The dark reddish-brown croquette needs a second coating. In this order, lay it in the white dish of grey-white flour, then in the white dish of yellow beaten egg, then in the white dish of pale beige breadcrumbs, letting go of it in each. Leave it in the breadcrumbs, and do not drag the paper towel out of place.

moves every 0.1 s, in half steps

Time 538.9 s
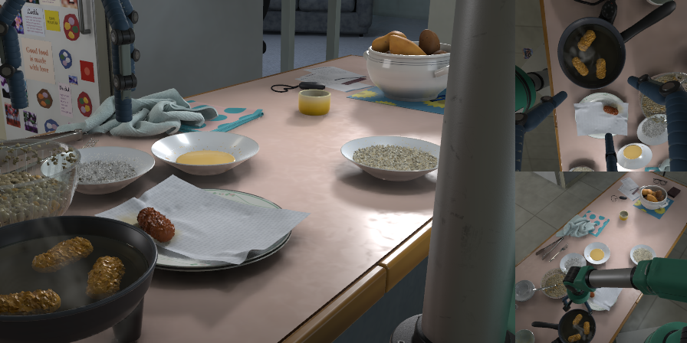C521 R456547420500600500401500486128e550398379

R500500500500500500460
R503504508500496500460
R508510523500490500460
R516522545500484500500
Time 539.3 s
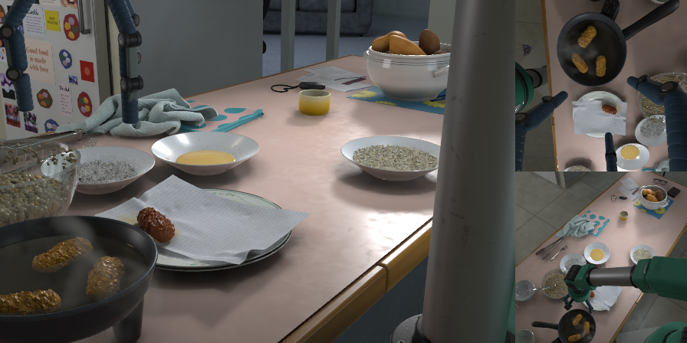C521 R457549423500600500402500481119e550398379

R520534567500480500460
R524544579500478500472
R525550582502476501500
R526558578502476501500
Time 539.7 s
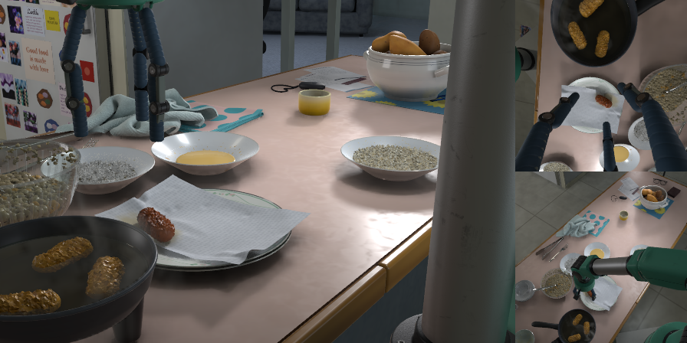C521 R461557438500600499405500467088e545401387

R523566575503476499500
R520572567503476499500
R517576554502476501500
R514568538504478502500
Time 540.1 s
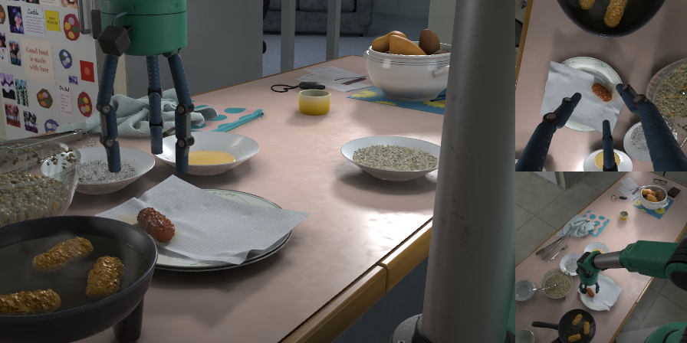C521 R466574452500600498414499450080e537408398

R508554523504482502500
R503530510504488502500
hold
hold
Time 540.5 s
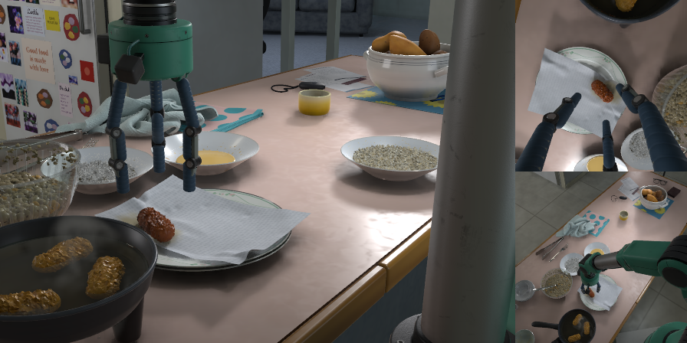C521 R467580455500600500418500443081e534411402

R500498500
hold
hold
R500518500500500500481
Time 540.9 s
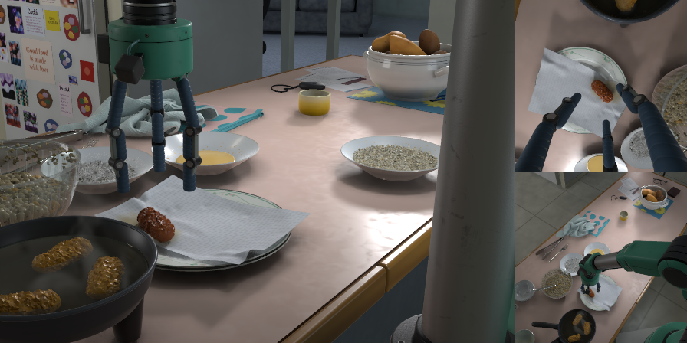C521 R467580455499600500417500444081e534411402

R500540500
R500558500
R500560500
R501550498500502500500
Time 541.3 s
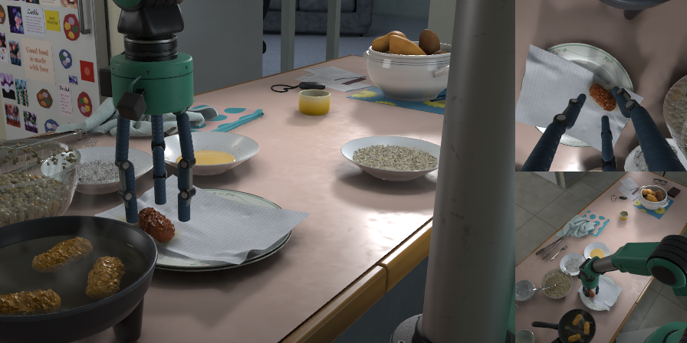C521 R467592455500600500417500444061e529416406

R500532500
R500514500
hold
hold
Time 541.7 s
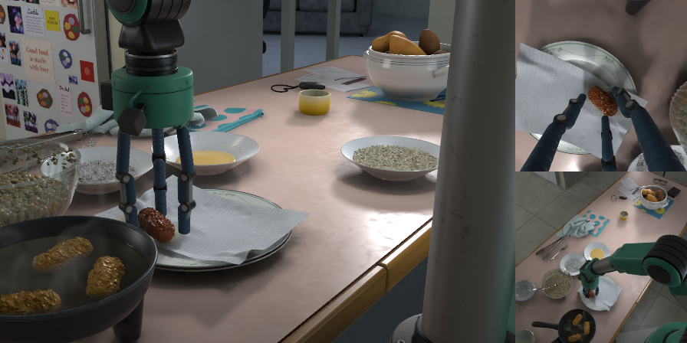C521 R467595455500600500417500444062e527418408

R500500500500500500475
hold
hold
hold
hold
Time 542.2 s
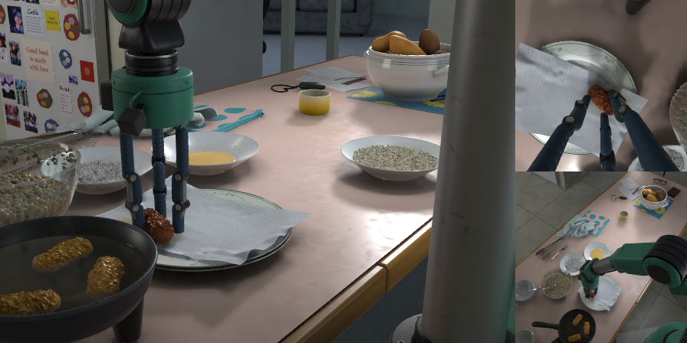C521 R467595455500600500417500444043e526418408

hold
hold
hold
R500486500
R498470504
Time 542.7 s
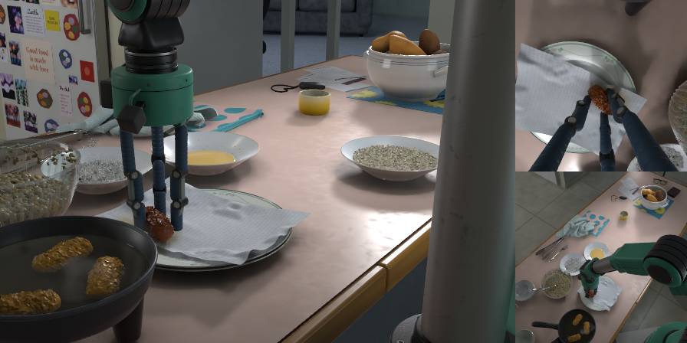C521 R467594455500600500417500444039e527418408

R492450514
R485438526
R471438549
R459448568
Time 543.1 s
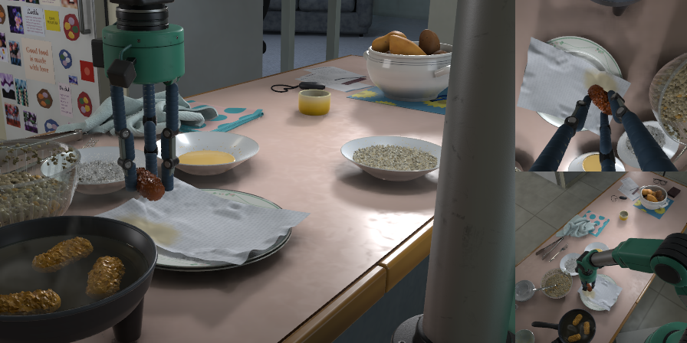C521 R464583460500600500417500444039e530414406

R449466581
R447480586
R448492589
R445498592
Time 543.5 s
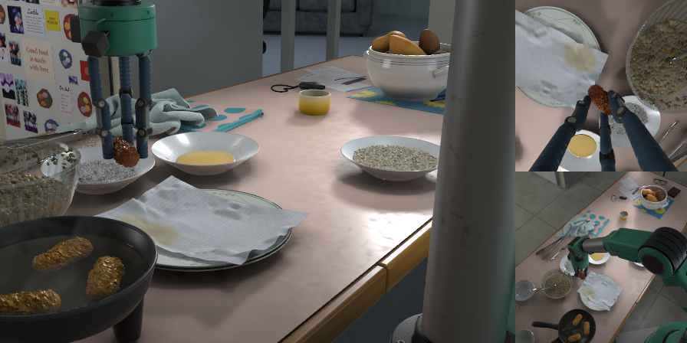C521 R453578478500600499417500444039e524419415

R446502590
R446502590
R447510586
R450516579
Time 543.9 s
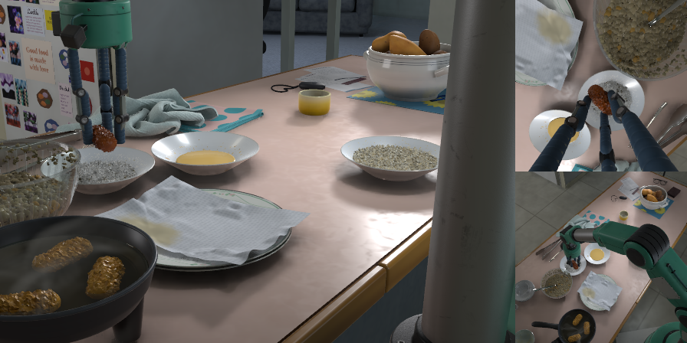C521 R440579499501600499417500444039e516429427

R466524557
R481526535
R492516514
hold
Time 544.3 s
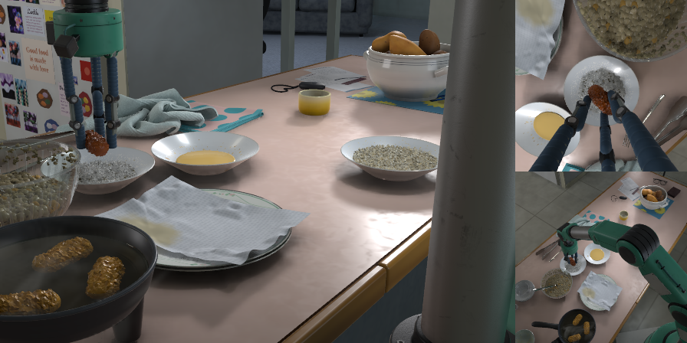C521 R436583506500600499417500444039e511436433

R501500498
R501500498502500501500
hold
hold
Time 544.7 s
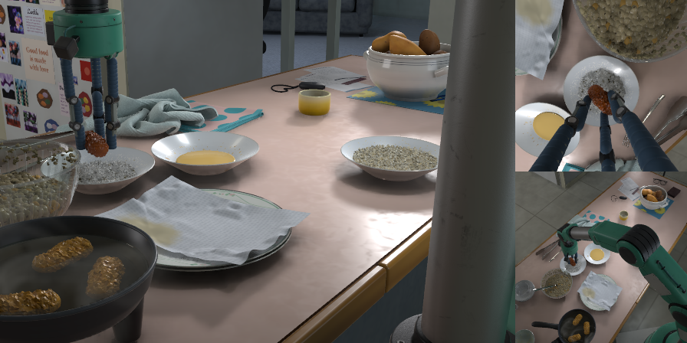C521 R436583506500600500417500444039e511436433

R503516499
R503538499
R501554498
R498552499
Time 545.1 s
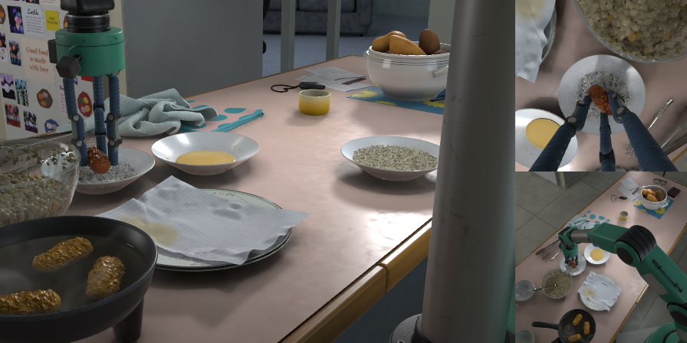C521 R436590506500600500417500444039e509439435

R500540500
R500528500500500500523
hold
hold
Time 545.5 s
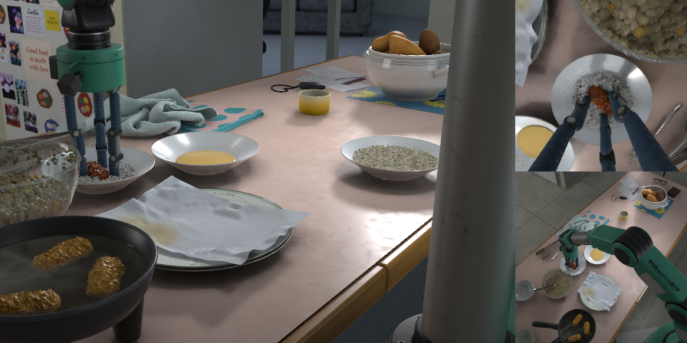C521 R436596506500600500417500444041e508443436

R502500501
hold
hold
hold
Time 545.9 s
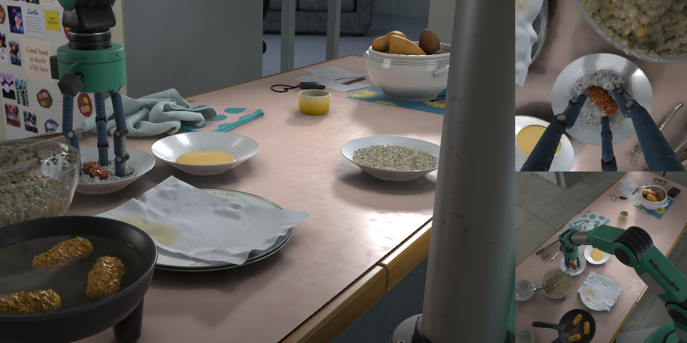C521 R436597506500600500417500444062e508443436

hold
hold
hold
hold
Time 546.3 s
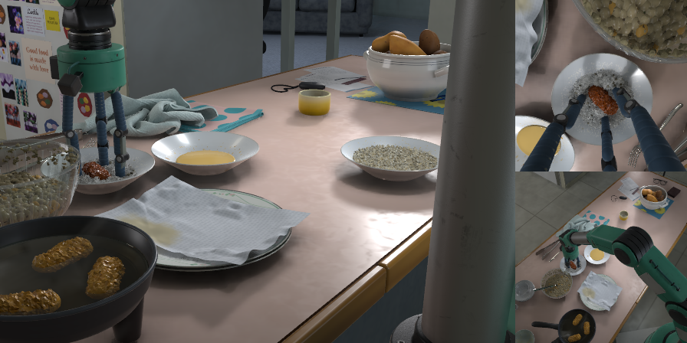C521 R436597506500600500417500444062e508443436

hold
hold
hold
R500500500500500500475
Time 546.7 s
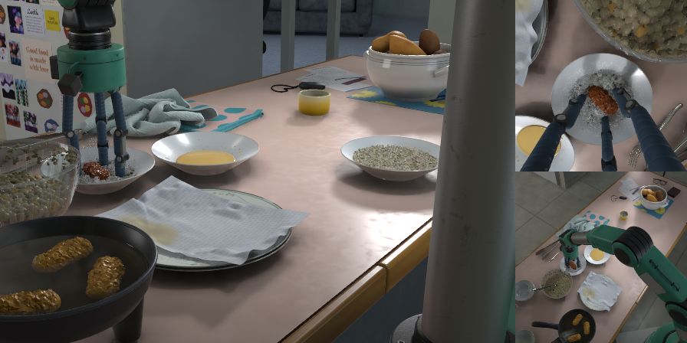C521 R436597506500600500417500444062e508443436

hold
hold
hold
hold
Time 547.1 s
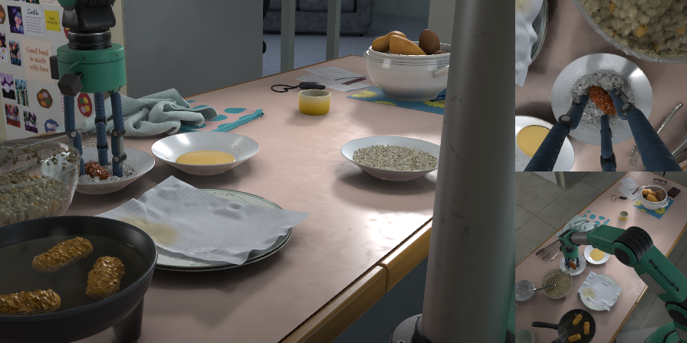C521 R436597506500600500417500444042e508443436

hold
hold
R500492500
R502480501500500500497
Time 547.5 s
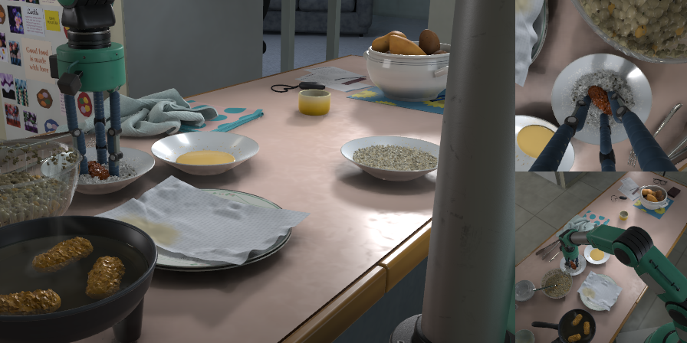C521 R436596506500600500417500444039e508442436

R509458504
R518438509
R535430519
R557434530
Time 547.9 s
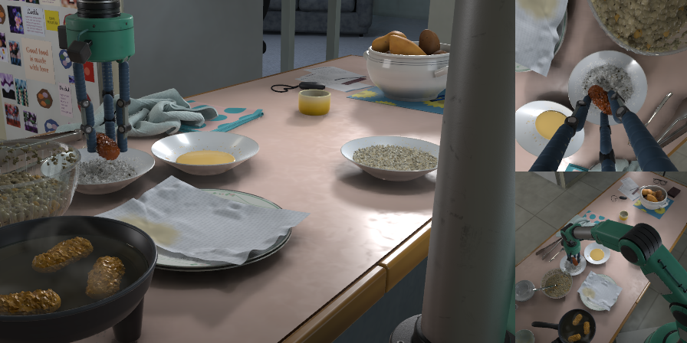C521 R441583508500600500417500444039e513436434

R578450543
R587468547
R592488549
R592496549
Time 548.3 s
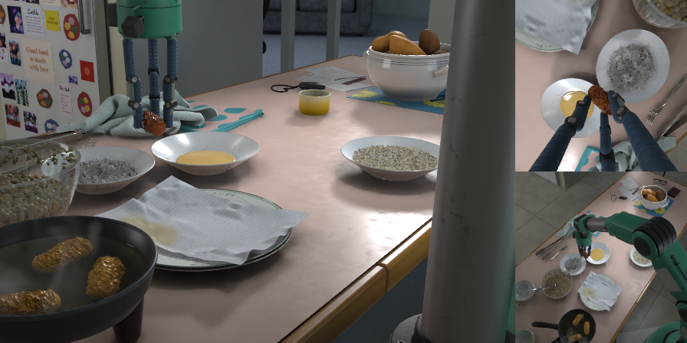C521 R460578518499600500417499444039e524430436

R591504548
R587512547
R571520538
R547526523
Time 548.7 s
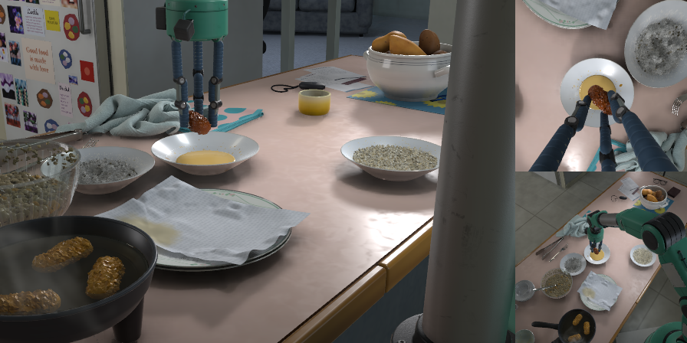C521 R476581527499600499417499444039e531430441

R521522511
hold
R502500501
hold
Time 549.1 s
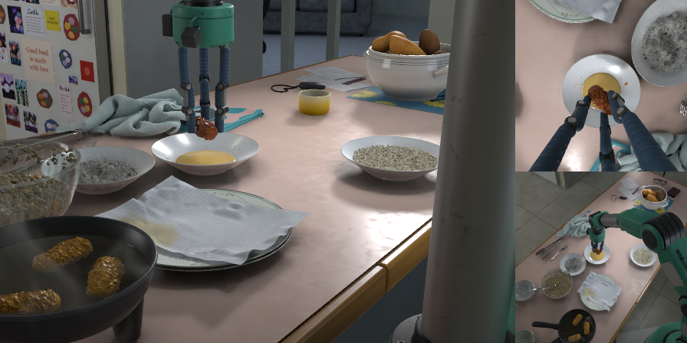C521 R478583528500600500417500444039e532431443

hold
hold
R500518500
R502538501
R502554501
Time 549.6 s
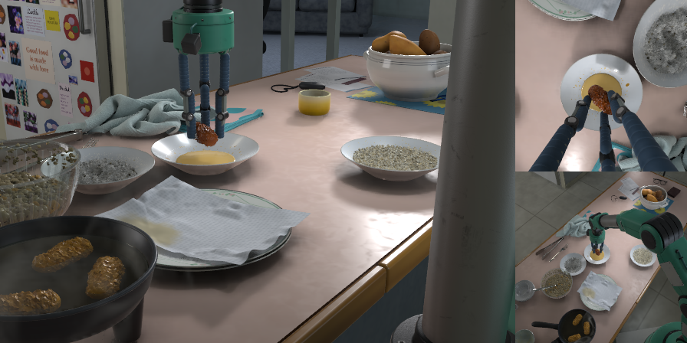C521 R478587528500600500417500444039e531433444

R500552500
R500540500
R500528500502500501523
hold
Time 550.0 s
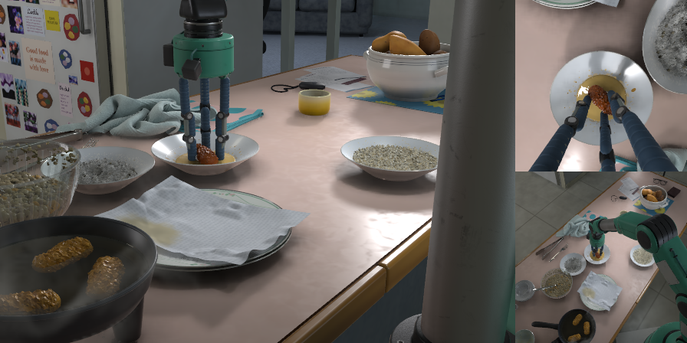C521 R478596528500600500417500444039e529438447

hold
hold
R500500500
hold
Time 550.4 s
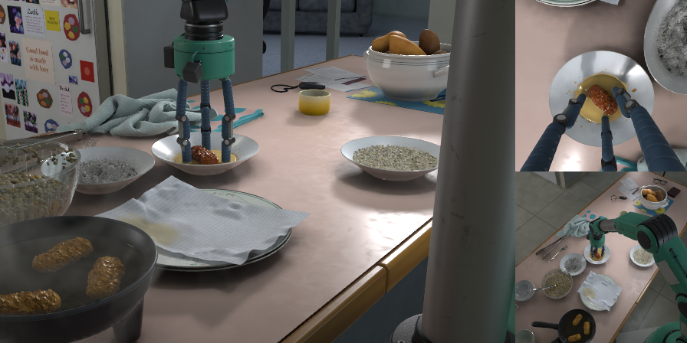C521 R478596528500600500417500444062e529438447

hold
hold
hold
hold
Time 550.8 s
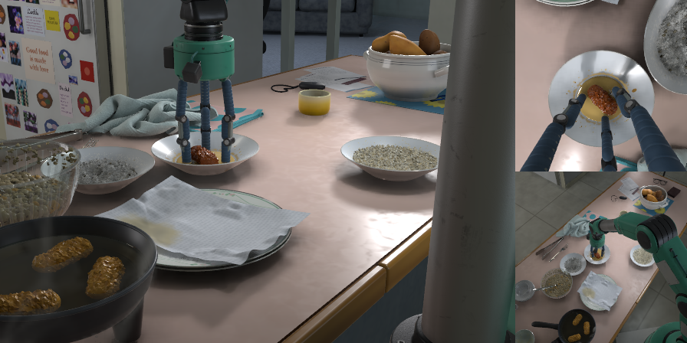C521 R478597528500600500417500444062e529438447

hold
hold
R501500498500500500475
hold
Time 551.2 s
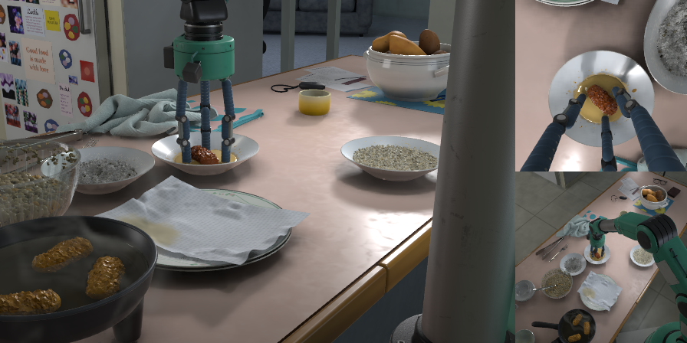C521 R478597528500600500417500444062e529438447

hold
hold
hold
hold
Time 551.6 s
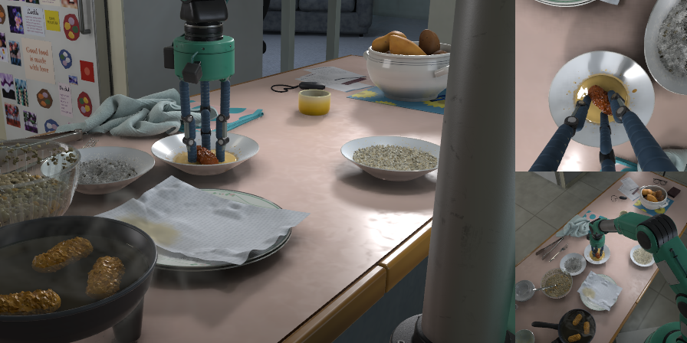C521 R478597528500600500417500444039e529438447

R502492501
R502480501500500500497
R506460500
R518440499
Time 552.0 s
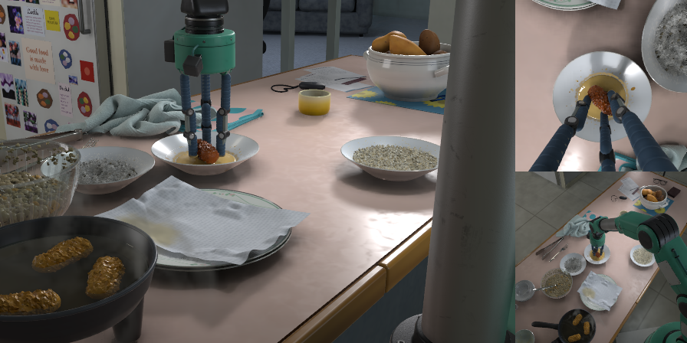C521 R478593528500600500417500444039e530435446

R540430497
R567432495
R587450495
R598468493
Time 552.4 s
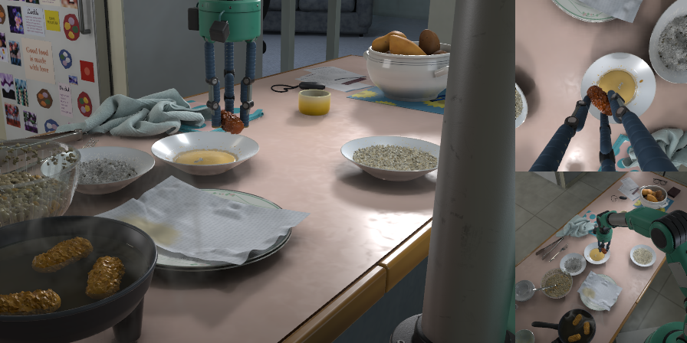C521 R488580527499600501417500444039e540425440

R603484491
R605494491
R607500492
R606500494
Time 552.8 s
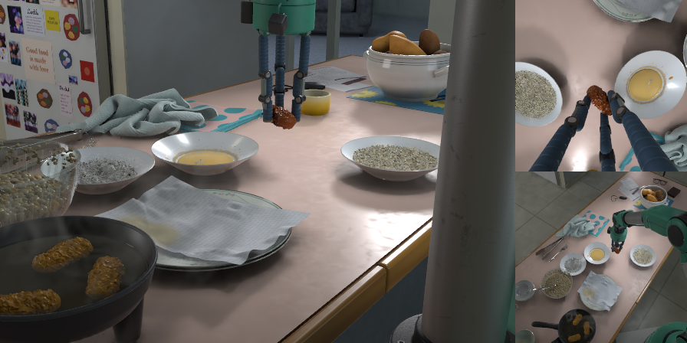C521 R513577525499600500417499444039e551420436

R607500492
R608500490
R607500492
R604500493
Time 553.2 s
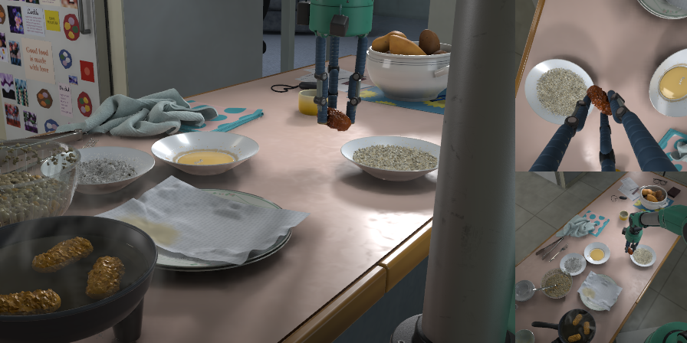C521 R536578523499600500417499444038e562416434

R603504492
R603512492
R584520496
R554526496
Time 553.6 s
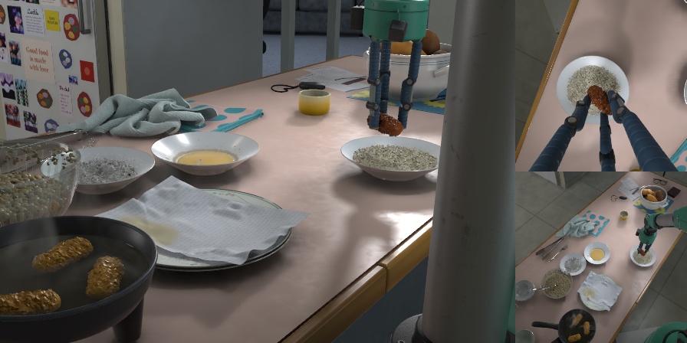C521 R554579522499600500417499444038e571415433

R527524498
hold
hold
hold
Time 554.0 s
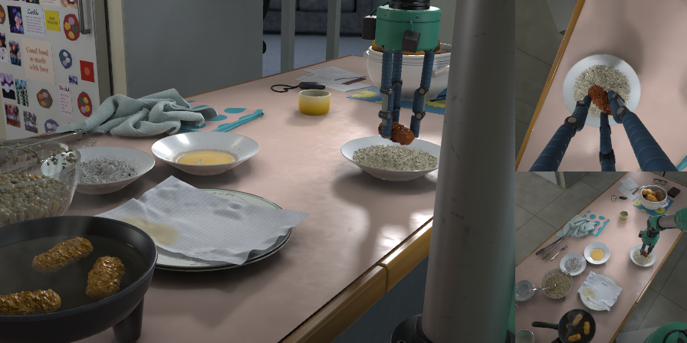C521 R560583522500600500417500444038e572416434

hold
R500518500
R500538500
R500554500
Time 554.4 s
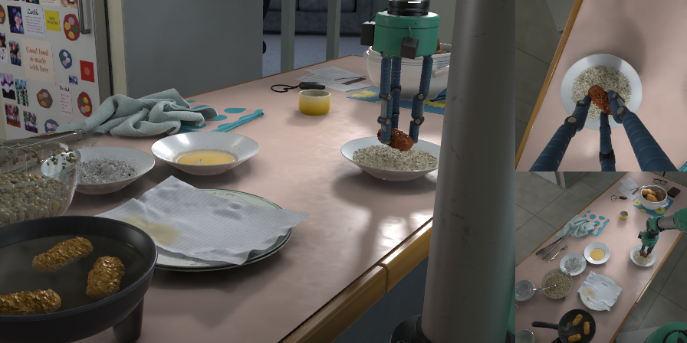C521 R560587522500600500417500444038e572418437

R500554500
R498542499
R501528498500500500523
R501512498
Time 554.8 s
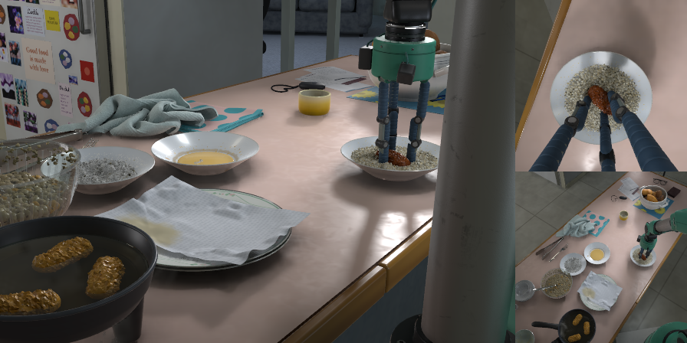C521 R559596522500600500417500444038e571423442

hold
hold
hold
hold
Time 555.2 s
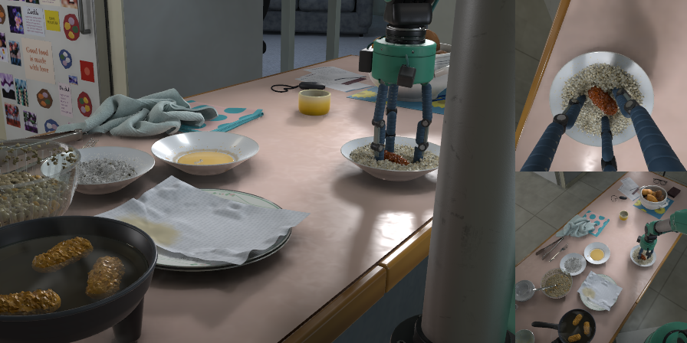C521 R560596522500600500417500444062e571423442

hold
hold
hold
R500488500
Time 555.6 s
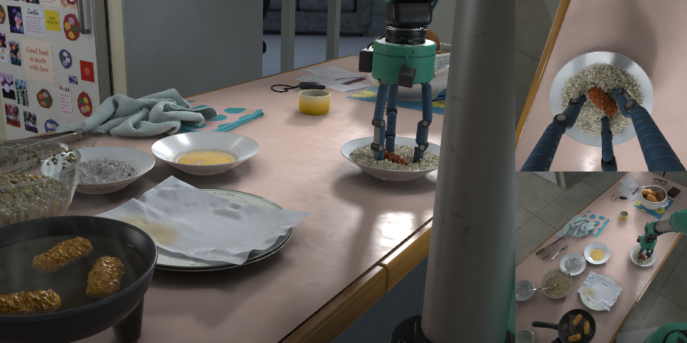C521 R560596522500600500417500444062e571423442

R500472500
R500446500
R500428500500500500540
R500410500500500500540
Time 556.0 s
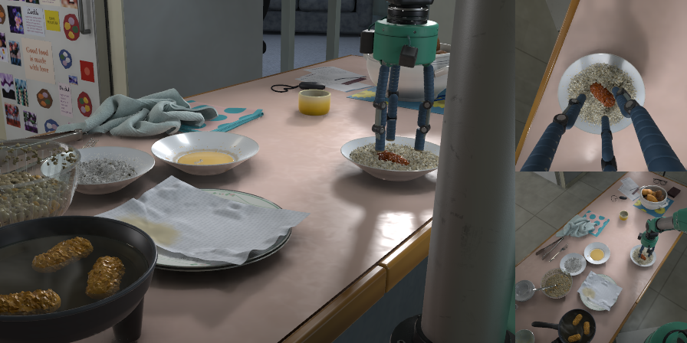C521 R560586522500600500417500444062e572418436

R500402500500500500540
R499398502498500499540
R500404500498500499540
R500426500498500499540
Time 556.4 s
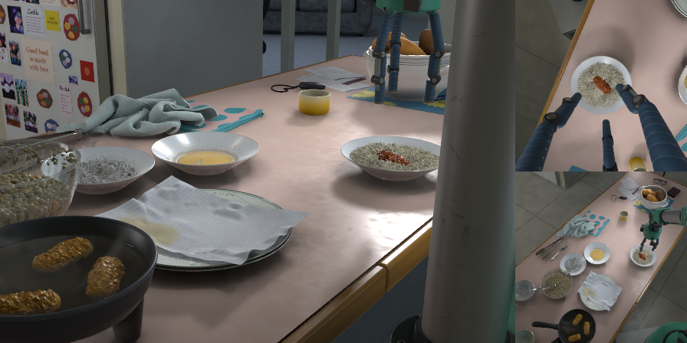C521 R559566522500600501417500444092e573409425

R500450500498500499536
R500476500
hold
hold
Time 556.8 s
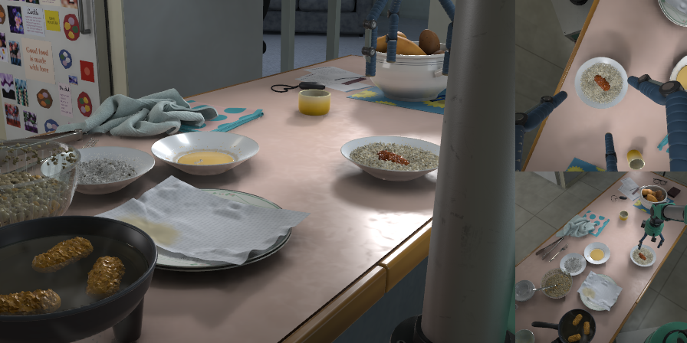C521 R560559522500600500417500444128e574407422

R499500502
hold
hold
hold
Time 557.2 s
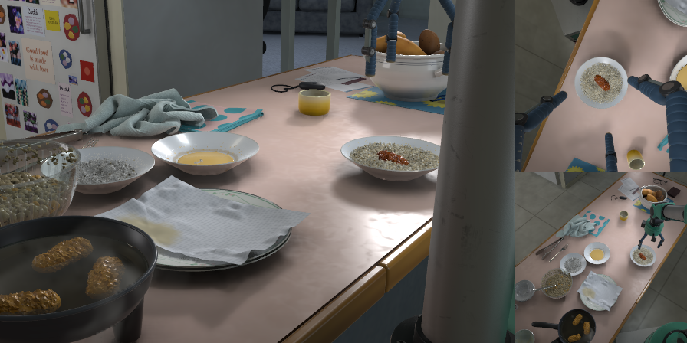C521 R559559522500600500417500444128e573407422

hold
hold
hold
hold
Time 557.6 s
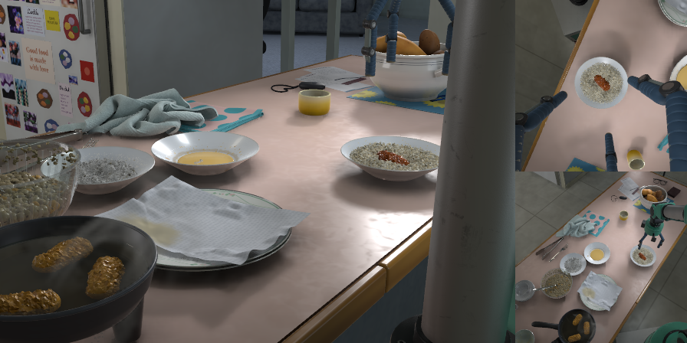C521 R559559522500600500417500444128e573407422

hold
hold
hold
hold
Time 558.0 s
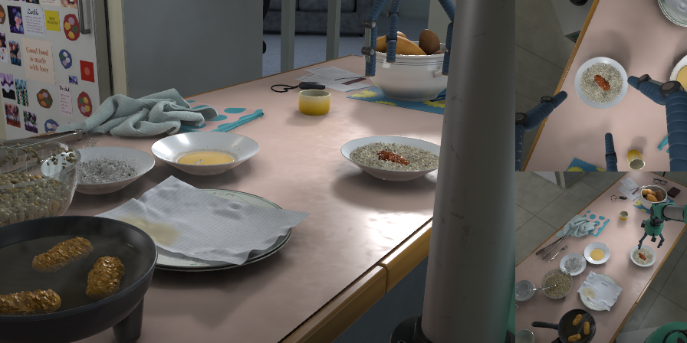C521 R559559522500600500417500444128e573407422

hold
hold
hold
hold
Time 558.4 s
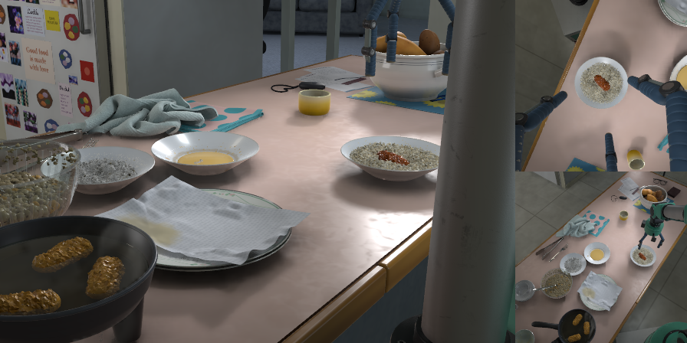C521 R559559522500600500417500444128e573407422

done
